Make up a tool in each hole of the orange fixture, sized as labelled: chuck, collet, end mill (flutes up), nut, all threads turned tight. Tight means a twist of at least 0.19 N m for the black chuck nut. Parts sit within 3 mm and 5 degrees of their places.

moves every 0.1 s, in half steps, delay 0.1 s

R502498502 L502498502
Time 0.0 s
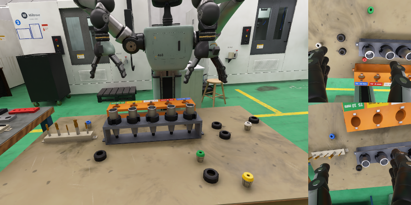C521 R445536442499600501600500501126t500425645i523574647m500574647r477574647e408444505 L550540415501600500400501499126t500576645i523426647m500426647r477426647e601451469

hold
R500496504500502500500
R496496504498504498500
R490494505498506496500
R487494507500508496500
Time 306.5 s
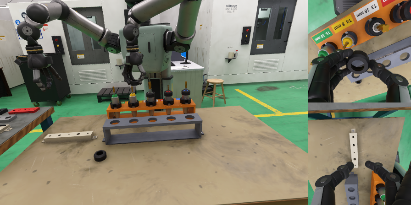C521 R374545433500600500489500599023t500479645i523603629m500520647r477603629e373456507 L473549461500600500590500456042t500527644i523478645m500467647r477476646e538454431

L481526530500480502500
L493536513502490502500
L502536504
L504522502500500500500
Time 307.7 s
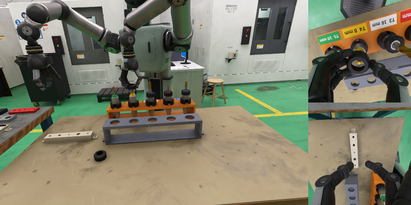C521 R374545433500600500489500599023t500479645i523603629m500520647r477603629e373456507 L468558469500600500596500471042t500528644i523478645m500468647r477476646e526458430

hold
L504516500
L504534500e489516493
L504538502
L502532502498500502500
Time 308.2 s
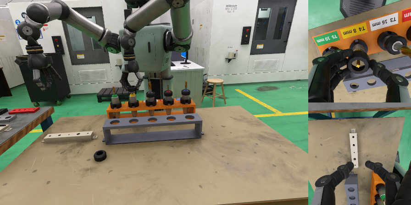C521 R374545433500600500489500599023t500479645i523603629m500520647r477603629e373456507 L468562469500600500596500471042t500528644i523479645m500468647r477477646e524460429

R502498502 L502524502
L502516502
L502512502
L502510502
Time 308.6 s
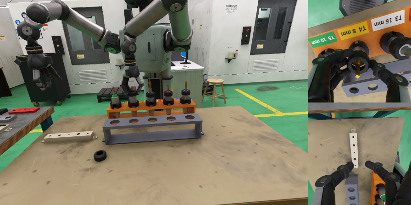C521 R374545432500600500489500599023t500479645i523603629m500520647r477603629e373456507 L468567469500600500596500471042t500528644i523479645m500468647r477477646e522464428

L502506502
hold
hold
Lt500478493i500504499r500509497
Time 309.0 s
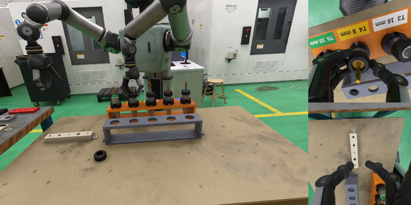C521 R374546432500600500489500599023t500479645i523603629m500520647r477603629e373456507 L468569469499600500596501471042t500528645i523479645m500468647r477477646e521465427

L504498500500506500500
L502500500500546500500
L502502500500590498500e496494502
L500502498498610500500
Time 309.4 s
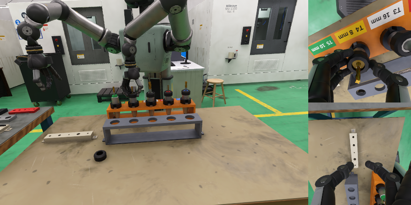C521 R374545433500600500489500599023t500479645i523603629m500520647r477603629e373456507 L468569469499600500586501449042t500528645i523479645m500468647r477477645e522465427

L500502498498614500500e497490506
L500502500498612500500
L500502500500614500500e495490509
L498502500500614500500
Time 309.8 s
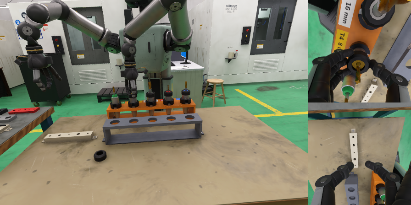C521 R374545433500600500489500599023t500479645i523603629m500520647r477603629e373456506 L468569468499600500528500404042t500528645i523479645m500468647r477477645e521463428

L498502500498616500500
L498502502498614500500e493490507
L498502502498614500500
L498500502498612502500
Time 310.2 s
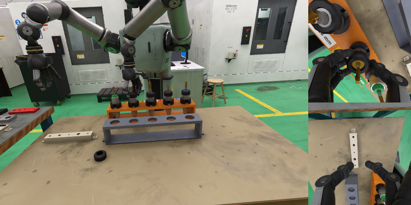C521 R374546433500600500489500599023t500479645i523603629m500520647r477603629e373456506 L467570468500600501437501423042t500528645i523479645m500468647r477477645e520460430

L500500504500612502500e495488511
L500502504500614502500
L500502504498614502500
L500500504498616502500e493488511
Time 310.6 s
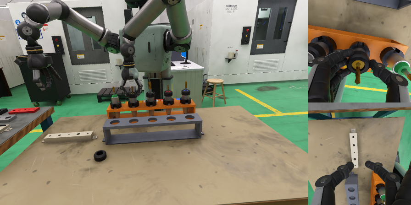C521 R374545433500600500489500599023t500479645i523603629m500520647r477603629e373456506 L467570469501600501400501497042t500528645i523479645m500468647r477477645e519457432

L500500504498614502500
L500502504500612502500
L502500504500612502500e497490510
L502500504500614502500
